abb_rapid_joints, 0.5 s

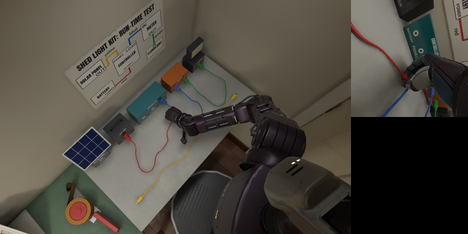R joints -2 41 -39 92 -21 -52 54, 391 -297 15, 7 -40 -91, 100 1 7, 12, tips 13 26 105, 20 51 106, 5 50 105, -8 34 55, -18 33 50. Torso joints 879. Base. Camera 227 45 1075, 14 -30 -94, -91 -41 0
MoveAbsJ [-2.2,40.8,-38.8,92.5,-20.6,-51.7,54.2], vmax, fine, tool0;
g_MoveTo 12.0;
Set_thumb [12.7,26.0,104.6];
Set_index [19.6,50.6,105.8];
Set_middle [5.2,50.5,105.5];
Set_ring [-8.4,33.8,55.5];
Set_little [-18.3,32.7,50.4];
Set_torso [879.2];
Set_base [0.0,0.0,0.0];

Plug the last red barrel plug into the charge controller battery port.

MoveAbsJ [-2.1,40.7,-38.8,92.3,-20.6,-51.6,54.1], vmax, fine, tool0;
g_MoveTo 0.0;
Set_thumb [14.6,47.7,96.5];
Set_index [17.6,38.0,101.7];
Set_middle [4.3,39.7,100.4];
Set_ring [-8.4,33.8,52.5];
Set_little [-17.3,32.7,48.3];
